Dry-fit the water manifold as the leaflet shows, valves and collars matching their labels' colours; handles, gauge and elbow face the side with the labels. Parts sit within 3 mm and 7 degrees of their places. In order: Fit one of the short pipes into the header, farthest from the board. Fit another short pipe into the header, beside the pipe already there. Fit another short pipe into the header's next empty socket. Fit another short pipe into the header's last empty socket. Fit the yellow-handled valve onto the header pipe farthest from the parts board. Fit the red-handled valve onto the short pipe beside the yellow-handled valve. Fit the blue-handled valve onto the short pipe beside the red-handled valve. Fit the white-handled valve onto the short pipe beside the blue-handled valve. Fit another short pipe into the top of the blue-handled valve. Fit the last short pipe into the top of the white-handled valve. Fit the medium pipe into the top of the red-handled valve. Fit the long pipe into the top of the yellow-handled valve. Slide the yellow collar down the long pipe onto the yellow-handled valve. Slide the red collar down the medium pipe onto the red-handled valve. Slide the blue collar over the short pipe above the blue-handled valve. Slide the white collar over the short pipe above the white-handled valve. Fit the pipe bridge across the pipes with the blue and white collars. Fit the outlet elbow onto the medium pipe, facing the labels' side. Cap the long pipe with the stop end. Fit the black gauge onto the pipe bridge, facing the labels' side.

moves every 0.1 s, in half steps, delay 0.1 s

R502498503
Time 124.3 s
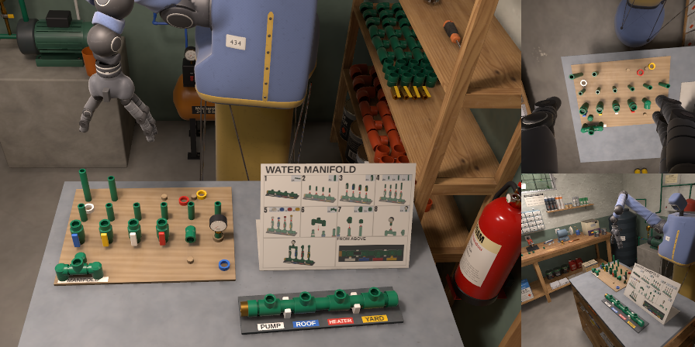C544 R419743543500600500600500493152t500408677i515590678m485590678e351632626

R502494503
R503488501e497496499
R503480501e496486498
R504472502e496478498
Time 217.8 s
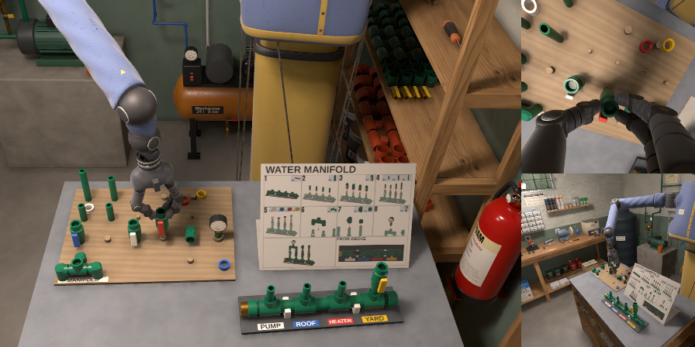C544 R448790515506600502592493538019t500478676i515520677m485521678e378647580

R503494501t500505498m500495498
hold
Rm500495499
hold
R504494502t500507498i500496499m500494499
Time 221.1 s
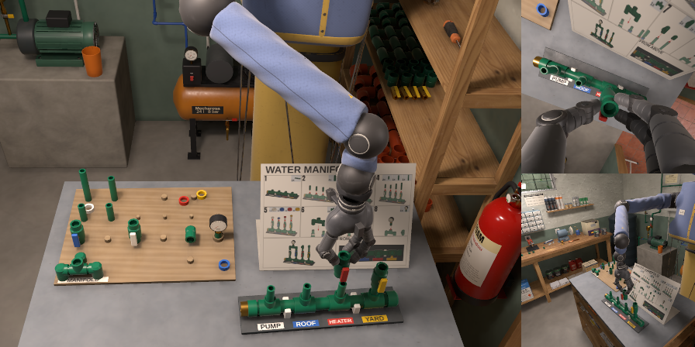C544 R566767462505600504590494543020t500478677i515520677m485521678e484643527

R514508496m500498499
R504500499t500502499
Ri500500499
Rt500503499i500499499m500497499
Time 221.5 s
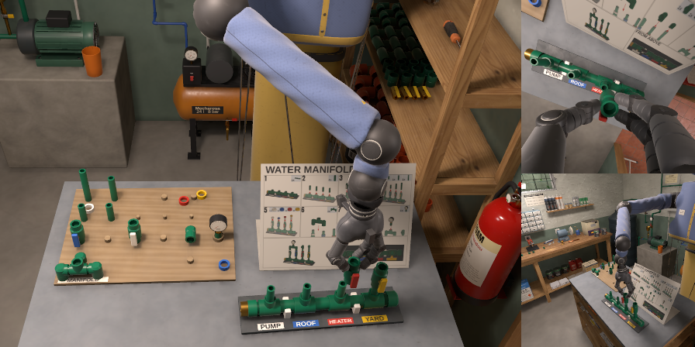C544 R570769459505600503590494543021t500477677i515520678m485521678e489645526

R502498503t500505498i500497499m500496499
R496502508t500507498i500496499m500494499
R489508512498500501500t500508498i500495499m500493498
R489512512
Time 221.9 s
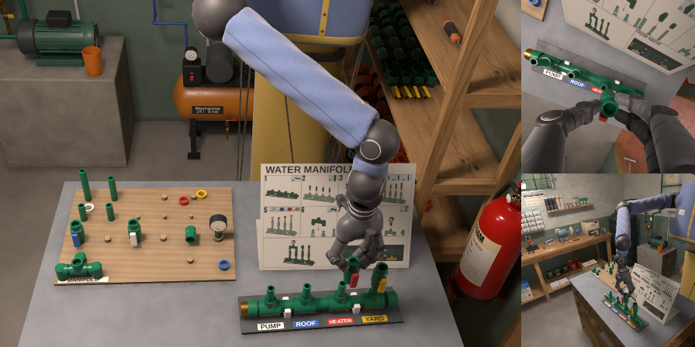C544 R570769460505600503590494543020t500478676i515520677m485521678e488645526

R492514510498500501500t500506498
R497514507t500505498i500497499m500495498
R501512504t500503499i500498500m500497499
R501512502t500502499i500499500
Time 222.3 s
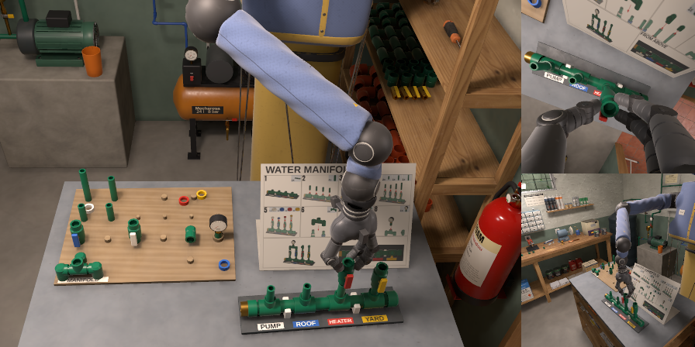C544 R567773462505600502590495543019t500478677i515519677m485521678e485647526

R501512502m500498499
R501514502
R502514503
R502514503t500504499i500498499m500496499
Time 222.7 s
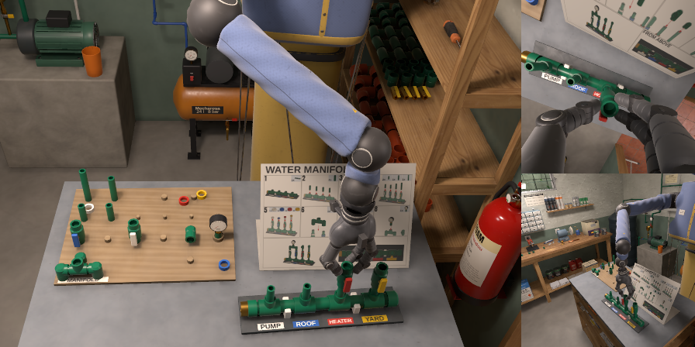C544 R567776461504600502590495543021t500477677i515520678m485521678e486649526

R502512503i500497499
R502506503t500505499
hold
R501500502t500504499
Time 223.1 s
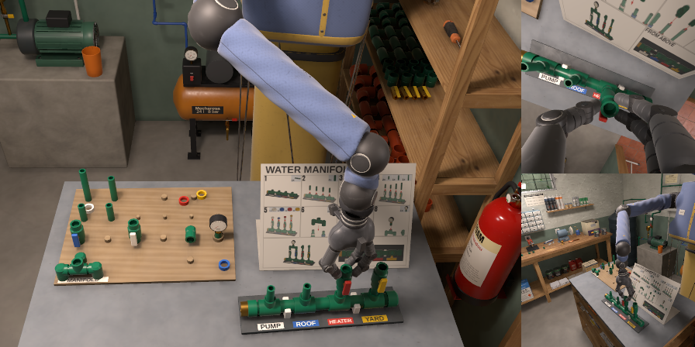C544 R567779462505600502590495543020t500478677i515520677m485521678e486651526

Ri500498499m500497499
Rt500502499i500499499m500498499
Rt500501500i500499500m500499500
R504498502t500499500i500501500m500501500
R504496502t500498500i500502500m500502500
R502494503t500496500i500504500m500504500
R502488503t500496500i500505500m500504500
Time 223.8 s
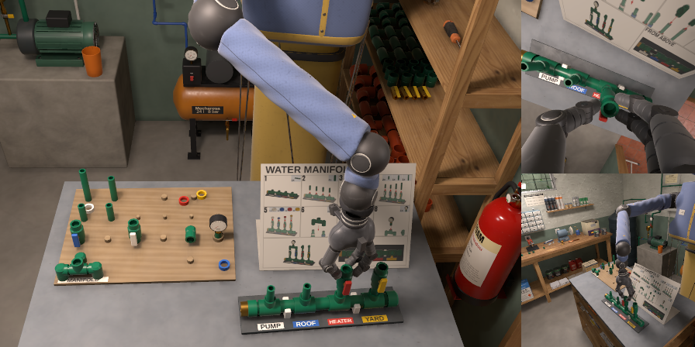C544 R567779462505600502590495543022t500477677i515521677m485523678e486651527

R501478502t500488500i500512501m500511500
R498466504i500511501m500510500
R490458507
R471460510i500504500
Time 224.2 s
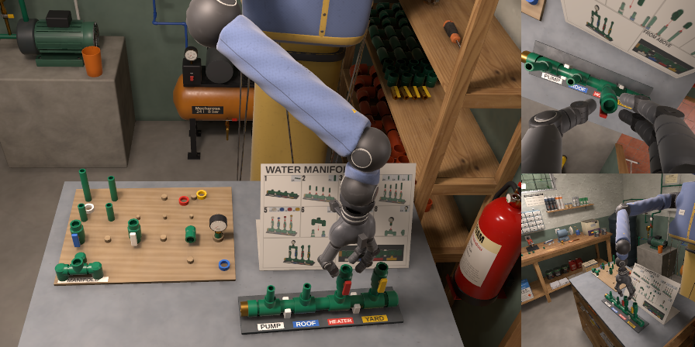C544 R567775462505600501590495543042t500467677i515530678m485531678e485649526

R449466517i500502500
R425478524501502502500e430478506
R408488528e416480511
R403496531502502499500e410494517
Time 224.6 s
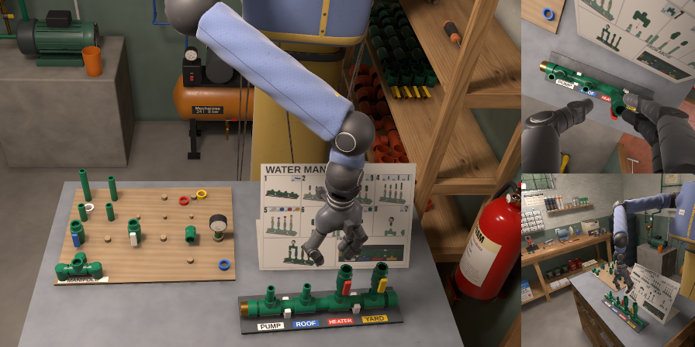C544 R556768465504600501591496542048t500464677i515534678m485535678e472643528

R400504534502504499500e408502521
R400506531502504499500
R402506530502504499500
R403512531503504501500
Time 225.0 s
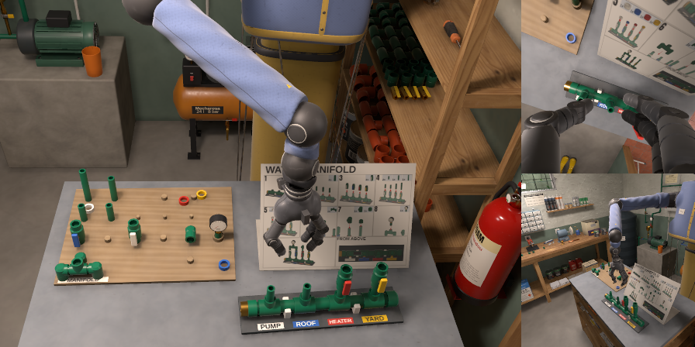C544 R533768471505600501592495540048t500464677i515535678m485535678e449641532

R403510531501504502500e422500531
R401510532501504502500
R402508530500504500500
R400508531502504499500
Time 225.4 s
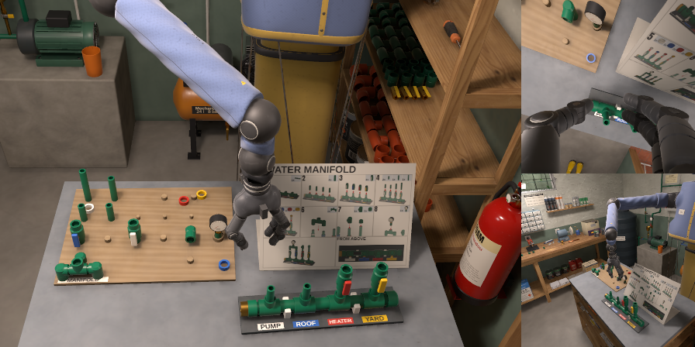C544 R511771477505600501593495537048t500464677i515535678m485535678e430641540

R400510531e427504542
R400510531500504500500e431498544
R402510530
R401510532501504502500
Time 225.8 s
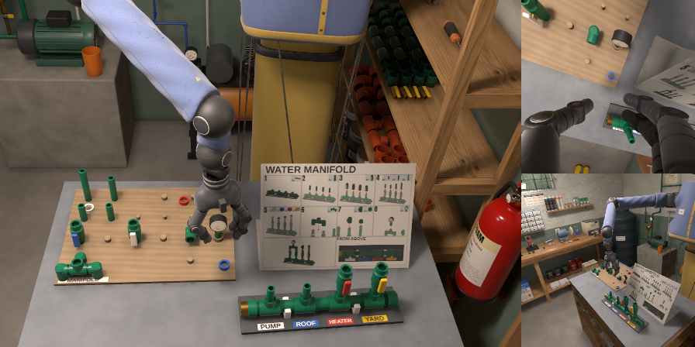C544 R488774483506600501594494534048t500464677i515535678m485535678e412641550

R400510531501504502500
R402510530500504500500e436504552
R400510531502504499500e439500553
R400508531500504500500
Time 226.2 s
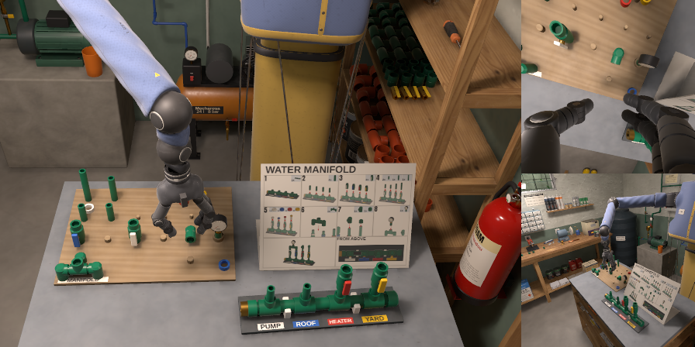C544 R465777490506600501595494532048t500464677i515535678m485535678e396642561

R402510530500504500500
R403510531
R401510532501504502500e455504552
R400510531501504502500e459500549
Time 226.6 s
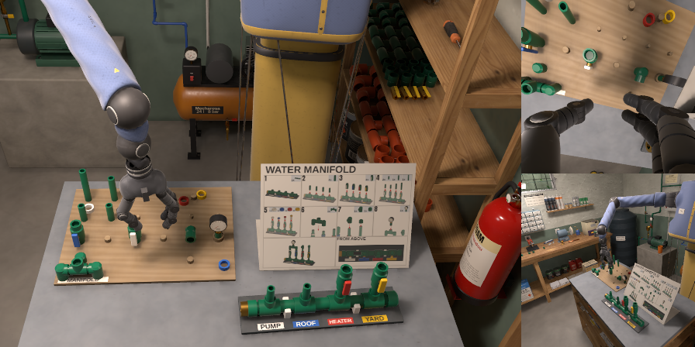C544 R443780496507600502595493529048t500464677i515535678m485535678e383642574

R404508529500504500500
R403510531500504500500
R401514532500504500500
R402512530500504500500e471508546
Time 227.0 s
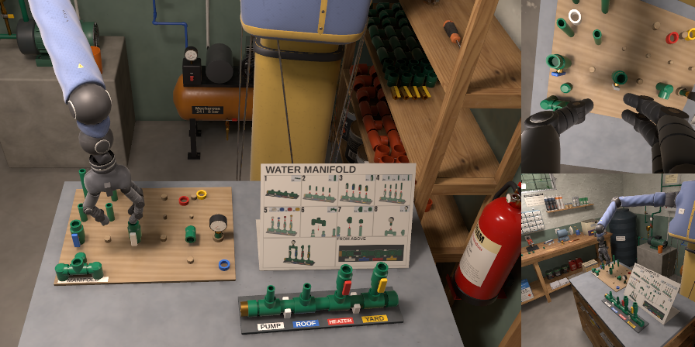C544 R420783502507600502596493526048t500464677i515535678m485535678e373643587

R403514531e475504541
R412516527499502503500
R425518524
R446522520
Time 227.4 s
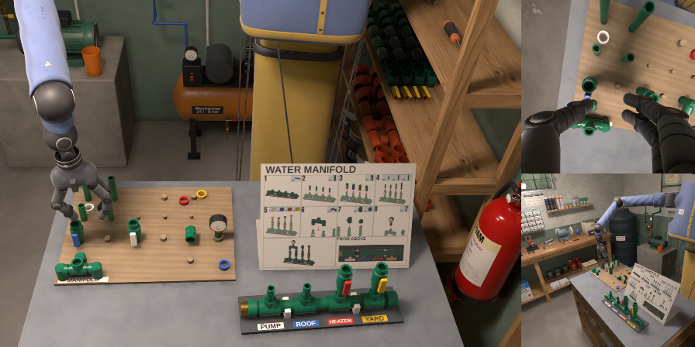C544 R399786508507600502597493524048t500464677i515535678m485535678e367644597

R467520512
R486510504
R497500502
R502496503
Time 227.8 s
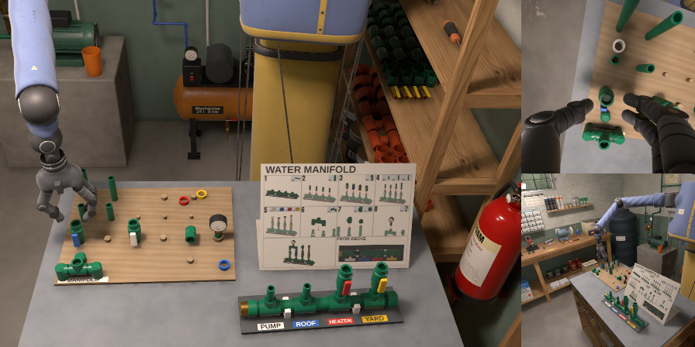C544 R390791510507600502597493524048t500464677i515535678m485535678e365646600

hold
R502498503t500505500i500496500m500496500
R501508502500502500500i500495500m500495500
R501518502t500506500i500495500m500495500
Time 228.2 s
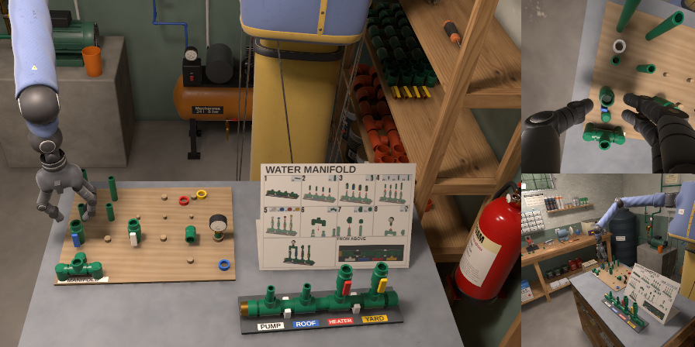C544 R389791511506600502597493524047t500464677i515534678m485534678e365647600

R501524502500502500500t500503499
R503524501t500510497i500493498m500493498
R503522501500502500500t500501500i500499500m500499500e510512483
R502520503t500499501
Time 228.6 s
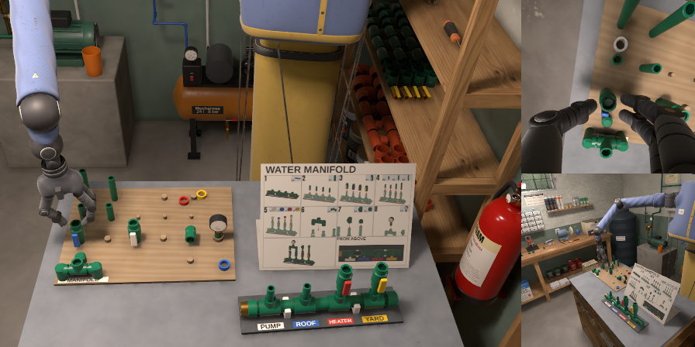C544 R389797511507600502597493522035t500471676i515529678m485529678e366649599

R504514502m500502501
R502510503
Rt500499500
hold
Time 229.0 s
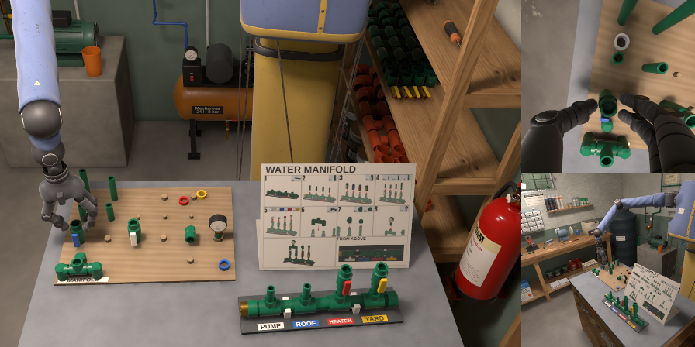C544 R389801511507600502597493522035t500471677i515528678m485528678e367651597

hold
R503496501t500505500i500496500m500496500
Ri500495500m500495500
Rt500505500m500495500
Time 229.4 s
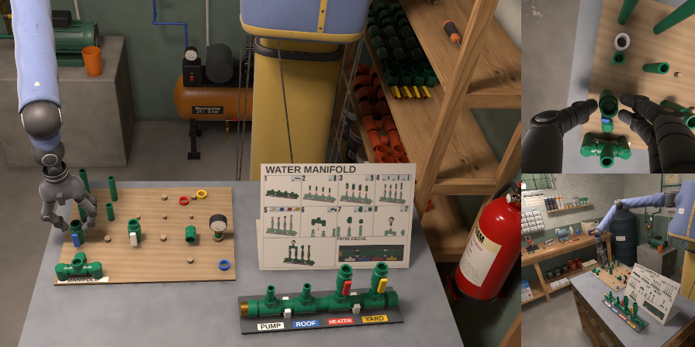C544 R389801511507600502597493522032t500472677i515527678m485527678e367651597

Rt500504500i500495500m500495500
Rt500503499i500498499m500498499
Rt500511497i500492498m500492498
Rt500514495i500490497m500490497
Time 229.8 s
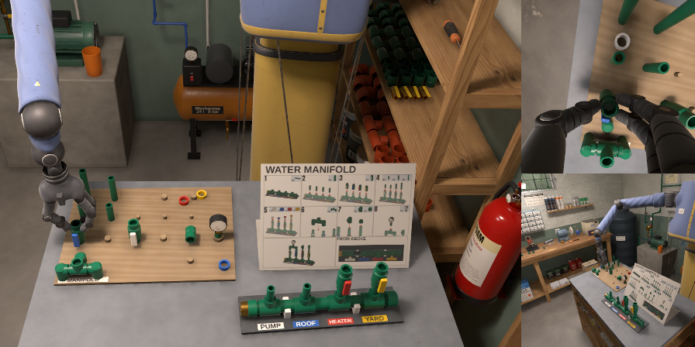C544 R389801511507600502597493522023t500477676i515522678m485523678e367651597

R502490503t500508497i500495498m500494498
R502480503m500493498
R503470501t500506498i500496499m500494498
R503466501t500505498i500496499
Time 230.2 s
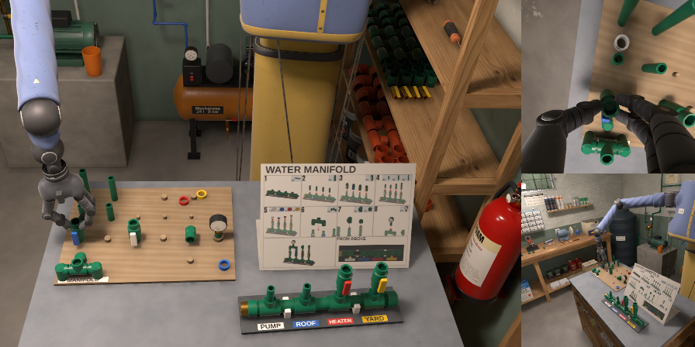C544 R389799511507600502597493522019t500479676i515520677m485522678e366650598

R504462502t500506498
R504462502t500507498i500495499m500493498
R501468502t500509497
R501478502500500500500i500494498m500492497
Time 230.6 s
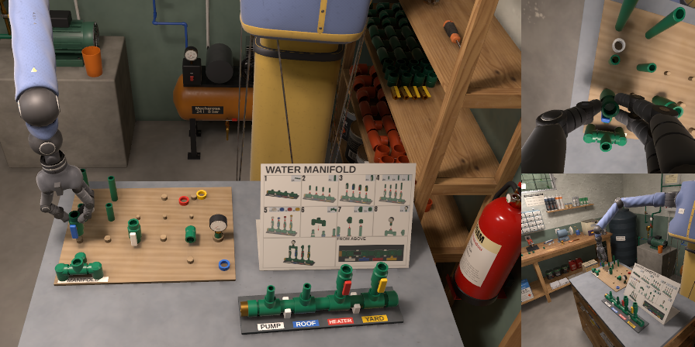C544 R389792511507600502597493522019t500479676i515520677m485522678e365647600

R503486501m500491498
Ri500494498m500492498
Rt500508498
Ri500495499m500493498
